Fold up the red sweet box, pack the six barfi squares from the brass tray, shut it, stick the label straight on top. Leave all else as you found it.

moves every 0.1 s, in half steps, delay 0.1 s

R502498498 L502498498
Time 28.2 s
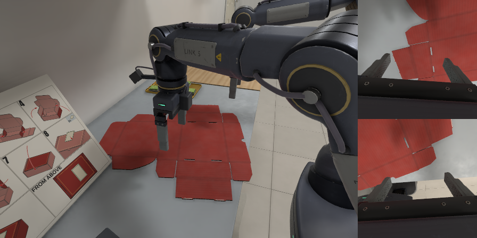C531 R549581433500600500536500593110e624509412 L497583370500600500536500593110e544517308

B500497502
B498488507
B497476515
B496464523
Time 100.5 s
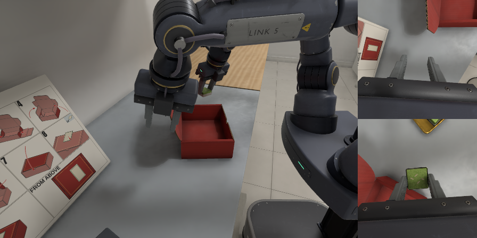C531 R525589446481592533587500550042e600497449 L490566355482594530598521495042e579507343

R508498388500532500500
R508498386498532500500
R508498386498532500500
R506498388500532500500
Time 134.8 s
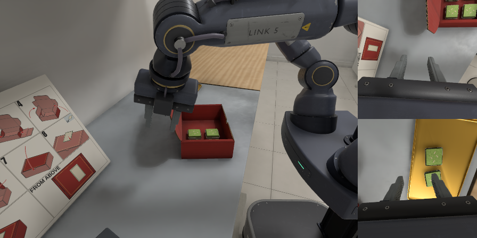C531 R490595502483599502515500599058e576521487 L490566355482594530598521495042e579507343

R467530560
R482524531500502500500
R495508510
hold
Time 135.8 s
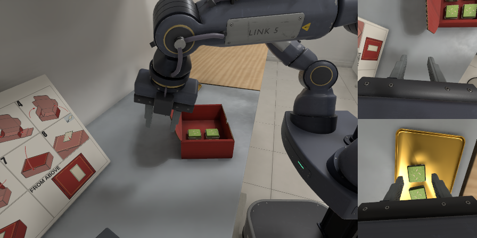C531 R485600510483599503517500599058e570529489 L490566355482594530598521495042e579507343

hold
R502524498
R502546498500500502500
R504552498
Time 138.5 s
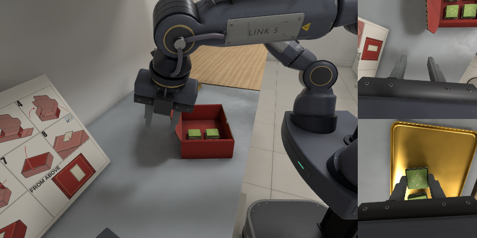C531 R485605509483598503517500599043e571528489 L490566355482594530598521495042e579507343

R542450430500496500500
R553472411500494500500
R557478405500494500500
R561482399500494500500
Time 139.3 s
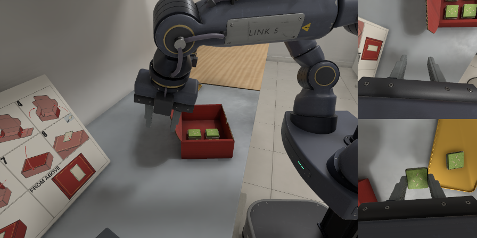C531 R506592474482598502510499600043e591506479 L490566355482594530598521495042e579507343

R543484398498492500500
R532488396500492500500
R520492391500494500500
R508494386500494498500
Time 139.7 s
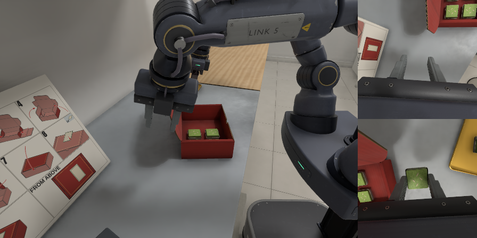C531 R513589453482598501505499600043e593503474 L490566355482594530598521495042e579507343

R500498392500494498500
R495506400498494500500
R496520416498494500500
R499538444
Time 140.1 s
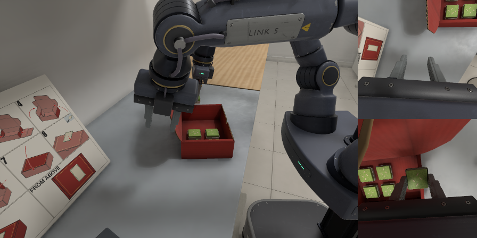C531 R513590431483598500501500600043e587504465 L490566355482594530598521495042e579507343

R500554468
R501566488
R502570496
R502560502
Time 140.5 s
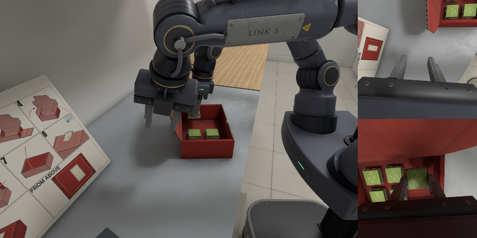C531 R513602425483599500500500600043e581508462 L490566355482594530598521495042e579507343

R502548502500500502509e476516499
R502528502
hold
hold
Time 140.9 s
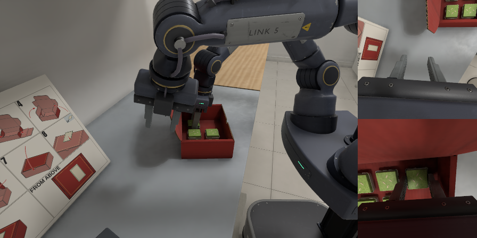C531 R513611425482598500500500600043e578510461 L490566355482594530598521495042e579507343

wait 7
R502500502
hold
hold
hold
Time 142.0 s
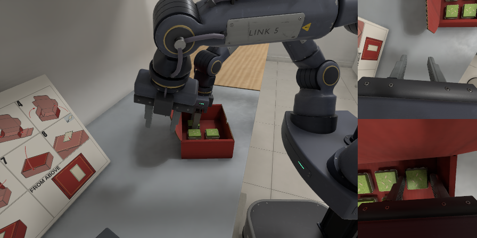C531 R513611425482598500500500600052e578510462 L490566355482594530598521495042e579507343

R502456500
R502416502500500500506
R501402512
R505424528
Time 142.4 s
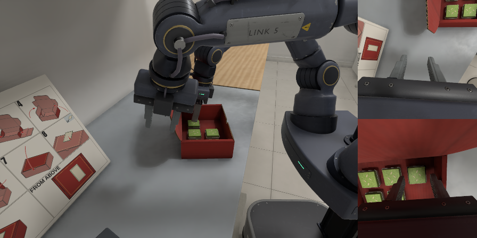C531 R513598426482598500499500600052e583506464 L490566355482594530598521495042e579507343

R505450554
R508472579
R509490597
R507498600
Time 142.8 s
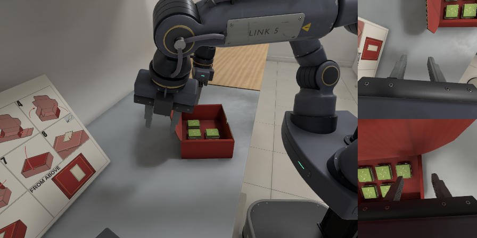C531 R514591440482598500499500600058e590503471 L490566355482594530598521495042e579507343

R502502606500502500500
R496504606
R491504604
R485506603
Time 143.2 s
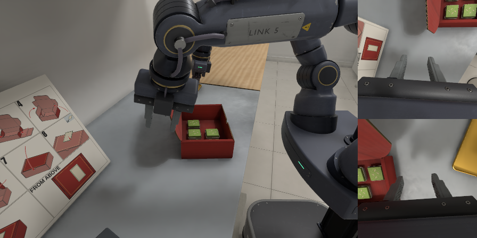C531 R513592462482598500500500600058e594504478 L490566355482594530598521495042e579507343

R477506601
R473506601
R471506601500502500500
R471506601
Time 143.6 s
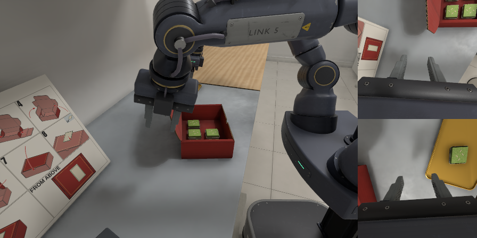C531 R507593483483598500501500600058e591508484 L490566355482594530598521495042e579507343

R471508601
R471510597
R478522579
R483534557502502500500
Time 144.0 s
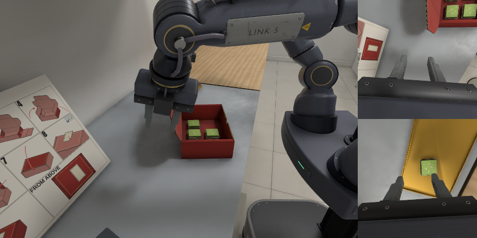C531 R501596503483598500501501600058e585515490 L490566355482594530598521495042e579507343

R492526532
hold
R502498500
hold
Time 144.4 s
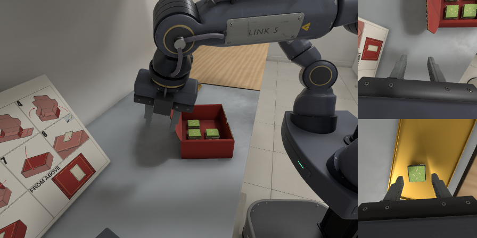C531 R500600507483599500502500600058e583517491 L490566355482594530598521495042e579507343

hold
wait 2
R500496496
hold
R502498498
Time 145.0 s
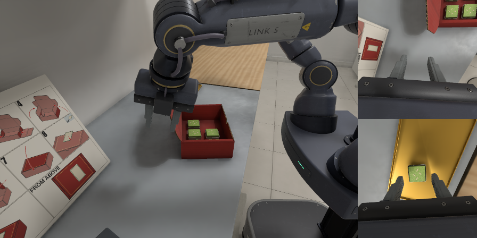C531 R500600506483599500502500600058e583517491 L490566355482594530598521495042e579507343

hold
hold
R502522500
R502546500500502500500
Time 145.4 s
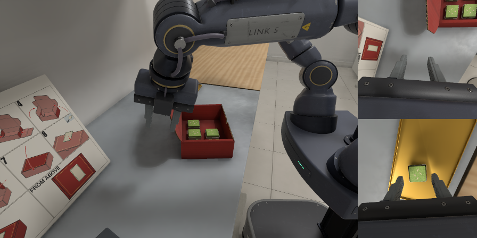C531 R500600506483598501502500600058e583517491 L490566355482594530598521495042e579507343

R504554498
R504542498
R502522500
R502508500
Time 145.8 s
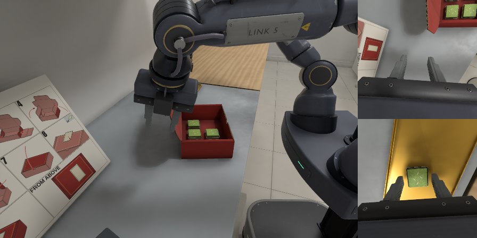C531 R500610506483599501503500600058e581520492 L490566355482594530598521495042e579507343

hold
R502498498500500500497
R502498498
hold
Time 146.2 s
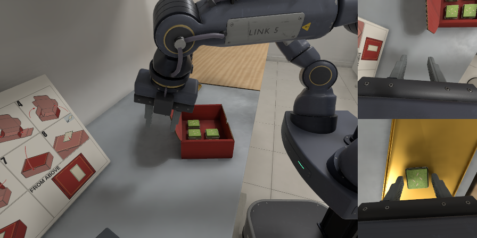C531 R500611506483599501503500600055e580520492 L490566355482594530598521495042e579507343

R502496500500500502497
hold
R502498500500500500497
hold
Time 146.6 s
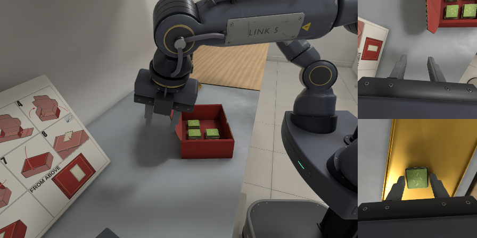C531 R500610506482598500503500600049e581520492 L490566355482594530598521495042e579507343

R502500498500500500497
hold
R502498498500500500497
hold
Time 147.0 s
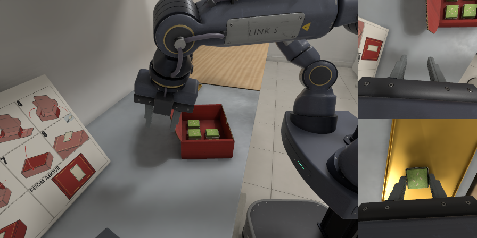C531 R500610506483598500503500600043e581520492 L490566355482594530598521495042e579507343

R502498500500500500497
hold
hold
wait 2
R504456494
